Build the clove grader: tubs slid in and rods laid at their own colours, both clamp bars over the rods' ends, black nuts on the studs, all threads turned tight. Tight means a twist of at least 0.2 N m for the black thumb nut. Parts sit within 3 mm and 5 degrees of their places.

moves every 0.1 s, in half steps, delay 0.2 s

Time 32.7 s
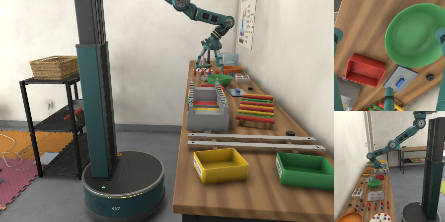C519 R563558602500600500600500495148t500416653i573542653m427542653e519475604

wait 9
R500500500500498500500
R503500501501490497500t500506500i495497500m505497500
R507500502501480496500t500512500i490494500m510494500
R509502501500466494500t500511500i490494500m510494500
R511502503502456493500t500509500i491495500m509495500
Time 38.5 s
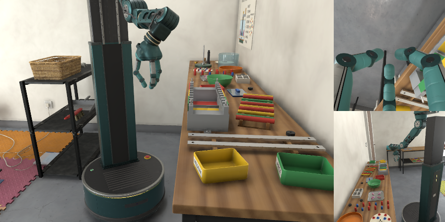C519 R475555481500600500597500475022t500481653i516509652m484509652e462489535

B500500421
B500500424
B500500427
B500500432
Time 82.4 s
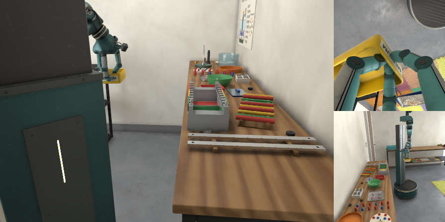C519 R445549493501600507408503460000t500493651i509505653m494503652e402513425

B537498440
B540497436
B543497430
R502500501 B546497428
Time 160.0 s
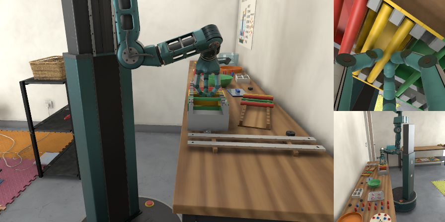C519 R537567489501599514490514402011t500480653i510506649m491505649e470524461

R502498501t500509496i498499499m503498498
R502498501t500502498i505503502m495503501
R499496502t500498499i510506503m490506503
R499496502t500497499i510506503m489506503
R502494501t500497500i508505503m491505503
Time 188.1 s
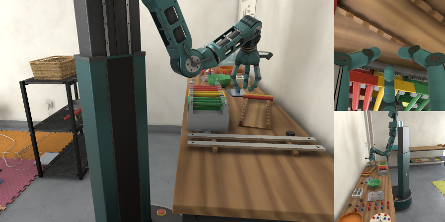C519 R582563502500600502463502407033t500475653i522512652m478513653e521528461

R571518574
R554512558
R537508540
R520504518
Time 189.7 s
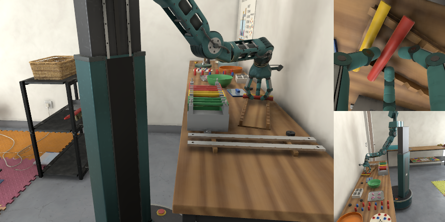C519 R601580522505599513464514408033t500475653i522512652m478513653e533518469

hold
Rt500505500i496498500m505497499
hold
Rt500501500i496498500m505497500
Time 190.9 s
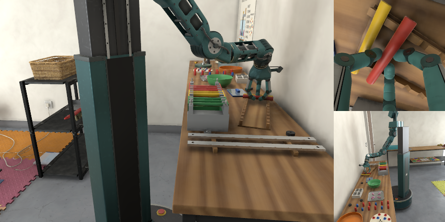C519 R601580522505599513464514408018t500478653i513508650m487508650e533518469

R449448508491494504500
R421446513484490507500
R402446516480486507500
R394448516478486506500
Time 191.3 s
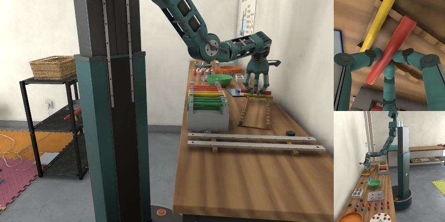C519 R594571523503600509466510406017t500478653i512507650m488507650e528522470

R390450516477486508500
R387458517477486508500
R384468517477486508500
R387484517477486508500
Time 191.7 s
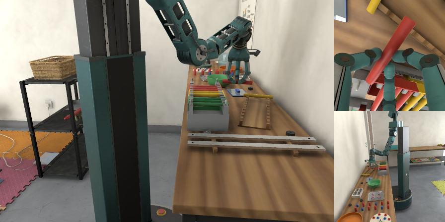C519 R571560526499600494476494403017t500478653i512507650m488507650e519525474

R394504516478486506500
R412516513482488504500
R437516510487492502500
R463512504492496502500
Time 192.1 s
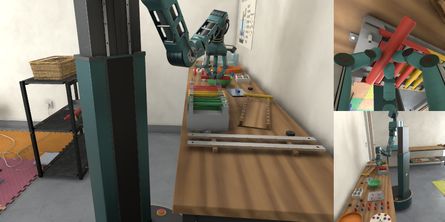C519 R546559529498597477487476404017t500478653i512507650m488507650e510527478

R486506501496498502500
R497500501
hold
hold
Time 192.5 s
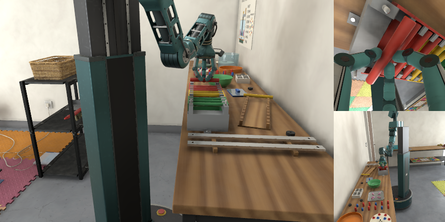C519 R541560529497596473489473404017t500478653i512507650m488507650e507528478

R500512500
R503526499
R501530498
R500526500
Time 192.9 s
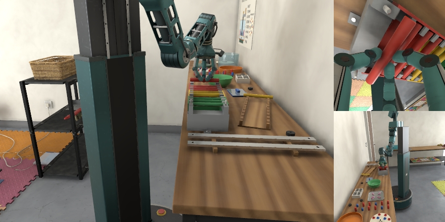C519 R542563529497596473489473404017t500478653i512507650m488507650e507528478

R500516500
hold
hold
hold
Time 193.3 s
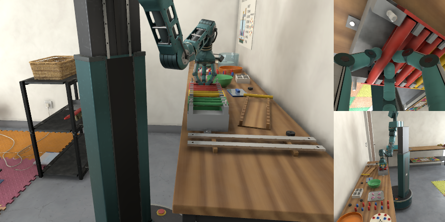C519 R542567529497596473489473404016t500478653i512507650m488507650e506529477

R500498500t500512495i494497497m506496497
R499498502t500506497i500500499m500500499
R501498503t500500499i507504502m493504502
R501498503t500498499i509505503m491505503
Rt500498499i510506503m490506503
R501496503
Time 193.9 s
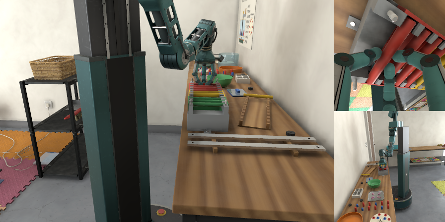C519 R542566529497596473489473404022t500477653i515509650m485509650e507528477

R502482501t500499500i503502501m497502501
R510466499
R539454499505504498500i499500500m501499500
R571454501511510497500
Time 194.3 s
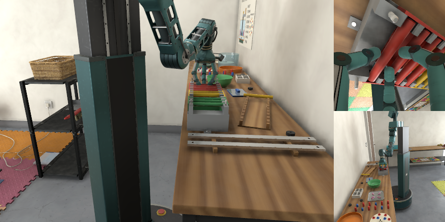C519 R542564530497596473489473404035t500475652i523513653m477513653e508528478

R596470501514512499500
R610492500515514497500
R615514500516514495500
R612528501516514495500
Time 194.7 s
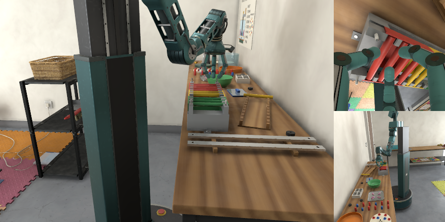C519 R562556531497598483481482403034t500475652i522513653m478513653e518523480

R612534501516514495500
R612534501517514494500
R603532501516512493500
R592530499515510494500
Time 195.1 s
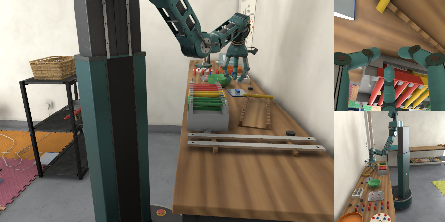C519 R583562531497600493472492404034t500475652i522513653m478513653e530516479

R572524499512508495500
R550516501507508495500
R524508502
hold
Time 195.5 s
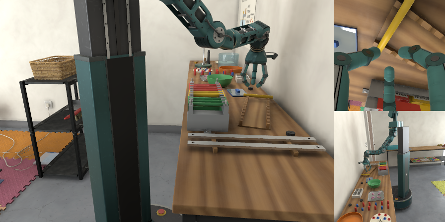C519 R601568532500600502465502406034t500475652i522513653m478513653e539508479

hold
R497500501501500498500
R500500500
R500510500504500498500t500501500i498499499m502499499
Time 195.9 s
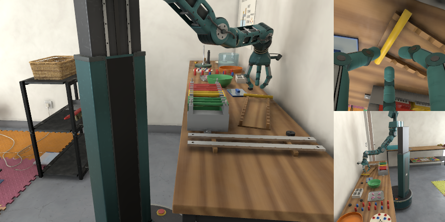C519 R603568532501600503463503407034t500475652i522513653m478513653e540508479

R499526497509500496500t500504498i493496497m507496497
R498540495514500496500t500501500i498499499m502499499
R498542495514500496500t500504499i495497498m505497498
R498542496509500496500t500507498i492495497m508495497
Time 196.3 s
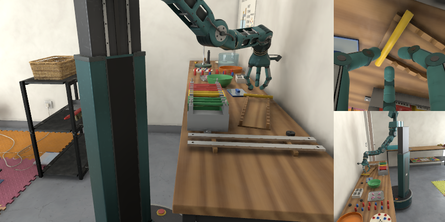C519 R603573532504600509464510407026t500477651i518510651m482510651e538511477

R500536500t500500501i502501502m498501502
R500526500
hold
hold
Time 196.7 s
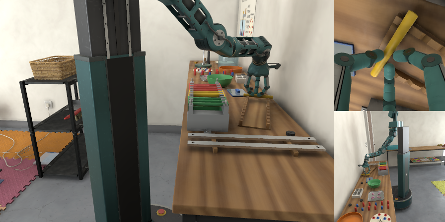C519 R603580532505599513464514408021t500480651i516509651m485509651e538512475

Rm499501500
hold
Rt500505500i495497500m505497500
Rm505497500
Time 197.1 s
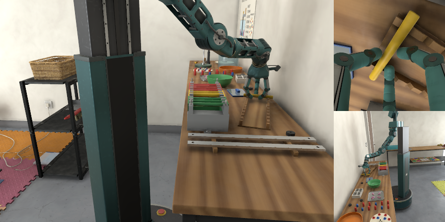C519 R603581531505599513464514408028t500478652i520511653m481511653e538512475

Rt500503500i495497500m505497500
Rt500502499i498499499m502499499
Rt500506497i493496496m507496496
Rt500510495i489493493m511493493
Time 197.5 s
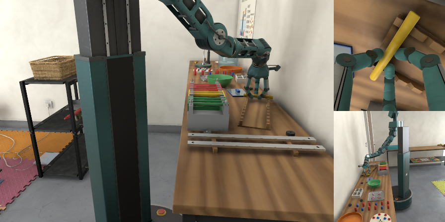C519 R603581532505599513464514408021t500480653i516509653m484509653e538512475

R500490500t500512495i488493493m512493493
R500472500i489494494m511493494
R484460491500498500500
R458456472500494500500
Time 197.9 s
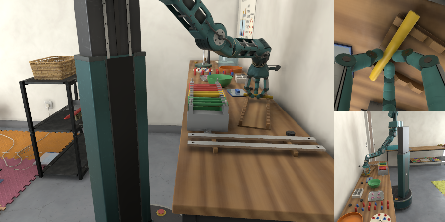C519 R603578532505599513464514408012t500480653i510506649m490506649e537513475

R433456453497492501500
R419460440496492502500
R410462435496490502500
R410462435496490502500
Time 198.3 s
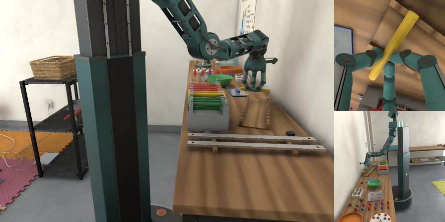C519 R590569523505599512468513406010t500480653i509505649m491505649e525524467

R410466435494490503500
R407472436494490503500
R406480435495488504500
R405490432495488504500
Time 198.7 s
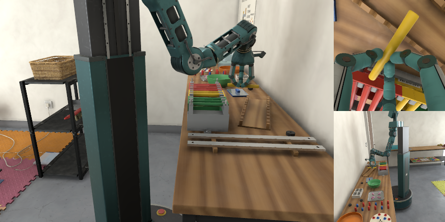C519 R574562510504599510474510404010t500480653i509505649m491505649e511533458

R405498432495490502500
R405502432495490502500
R408502434496490502500
R414502440496490502500
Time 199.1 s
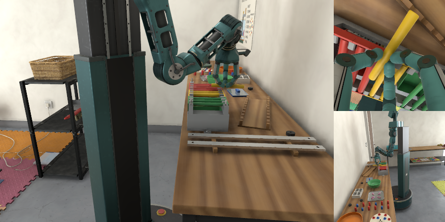C519 R553560495503600507482507402010t500480653i509505649m491505649e495537449

R431502452496492502500
R451502465496494502500
R471502479
R489502491499498502500
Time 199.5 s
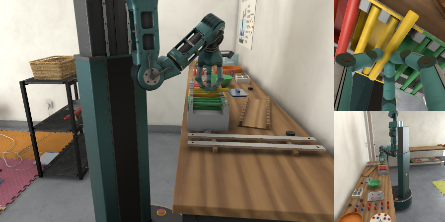C519 R537560483501600505488505401010t500480653i509505649m491505649e480538443

R498502499
hold
hold
R501510498
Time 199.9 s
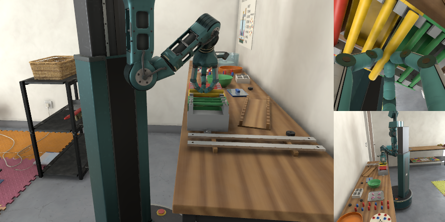C519 R534561481500600504489504401010t500480653i509505649m491505649e479538443

R501522498
R501526498
R501520498
R500512500
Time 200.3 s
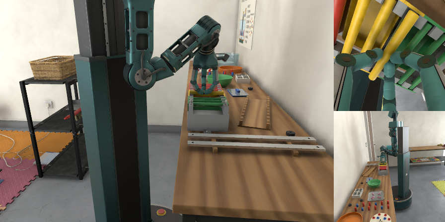C519 R534564481500600504489504401010t500480653i509505649m491505649e477538442

hold
hold
hold
Rt500512495i495497497m505497497
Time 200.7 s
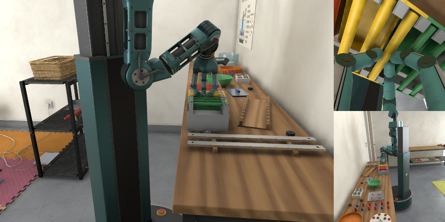C519 R534566481500600504489504401010t500480653i509505649m491505649e476538442

R501498503t500506497i501501500m498501500
Rt500500499i508505503m491505503
R502496501t500498499i511506503m489506503
Rt500497499i511506503m489506503
R499496502i506503502m494503502
R499488502t500499501i502501501m498501501
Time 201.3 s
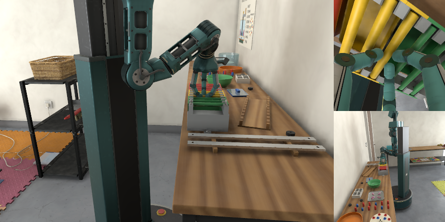C519 R535565481500600504489504401026t500478652i518510652m482511652e477538442

R500476500
R500464500
R500458500
R500460500
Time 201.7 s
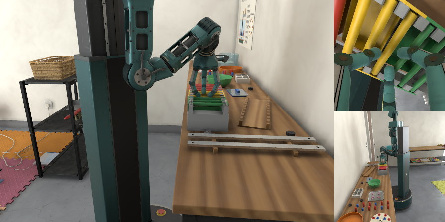C519 R534562482500600504489504401030t500477653i520512653m480512653e479538443

R500470500
R500484500
hold
hold
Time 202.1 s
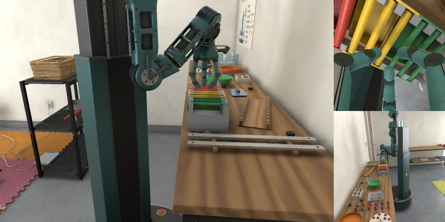C519 R534554482501600504489504401030t500477653i520512653m480512653e484538444

hold
hold
B499500503
B495500511
B489500524
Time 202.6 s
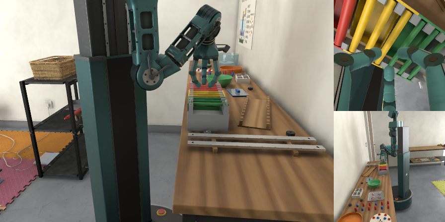C519 R534554482500600504489504401030t500477653i520512653m480512653e484538444

B484499537
B479499548
B475499557
B471498565
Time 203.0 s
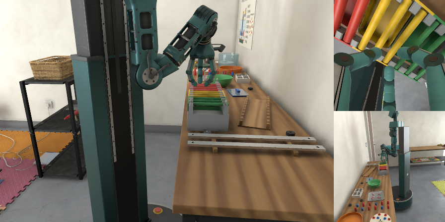C519 R529554490500600504497504400030t500477653i520512653m480512653e480538450

B469498572
B467498575
B466498576
R499498501 B466497577
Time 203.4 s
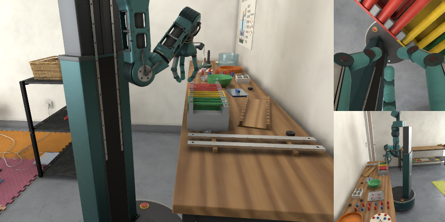C519 R509554512499600504520504402030t500477653i520512653m480512653e472538461

B467498575
R499500498 B469498569
B471498564
B475498557
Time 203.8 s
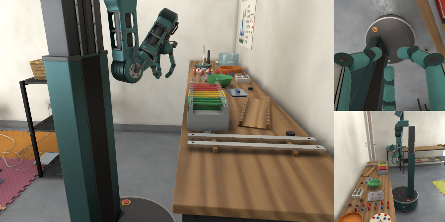C519 R485554529498600503541504409030t500477653i520512653m480512653e461538470

B480499545
B485499534
R504500498 B490499523
B495499511
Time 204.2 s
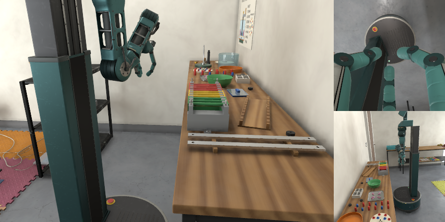C519 R469554535498600503553504415030t500477653i520512653m480512653e452538475

R504500499
hold
hold
hold
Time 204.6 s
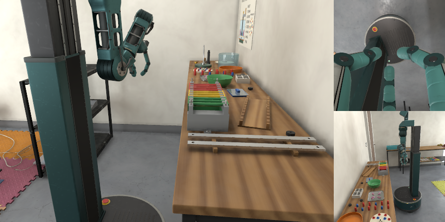C519 R466554536498600503556504417030t500477653i520512653m480512653e451538475

hold
R518500504502500493500t500496500i503502500m497502500 B500500500
R542498510503500486500t500495500i504502500m496502500
R571498514505498479500
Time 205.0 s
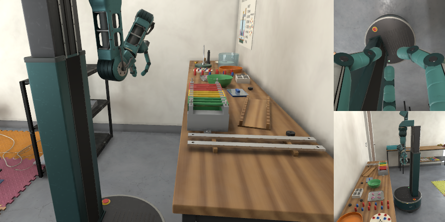C519 R467554537500600504556503417031t500476653i521512653m479512653e451538476

R594496516506498470500
R608492515506498464500
R617488510504498460500
R620482500502496461500
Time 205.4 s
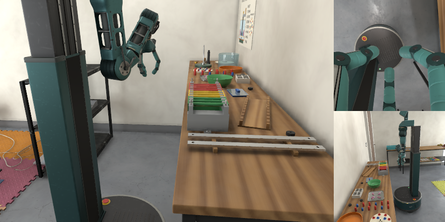C519 R483553540516598508557497418039t500472653i524514653m476514653e455538481

R619478494498496460500
R618476486496496461500
R616472480492496460500
R614468474490496461500
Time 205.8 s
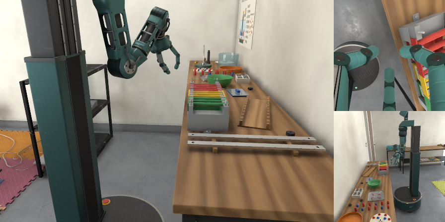C519 R510549540543590509556481419039t500472653i524514653m476514653e461537485

R611466467486494463500
R609464459484494463500
R607460454483496466500
R602456447479496467500
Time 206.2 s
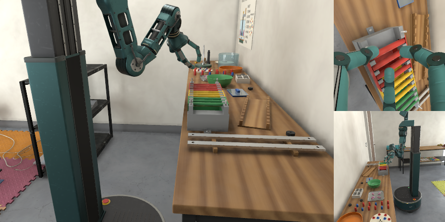C519 R538541533568573504550457425039t500472653i524514653m476514653e468535488

R598456442475494469500
R593456435472494470500
R589454430471496473500
R583452426469494475500
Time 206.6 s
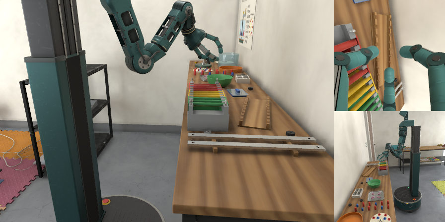C519 R558532522582558497542438434039t500472653i524514653m476514653e477533489

R579450419466494477500
R574452413463496480500
R569452410461496482500
R563452406461494487500
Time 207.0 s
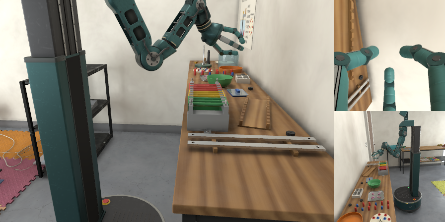C519 R578520503592538488530415456039t500472653i524514653m476514653e486530487

R557454402458494490500
R548462401456494495500
R542476407455490500500
R533506428455482510500
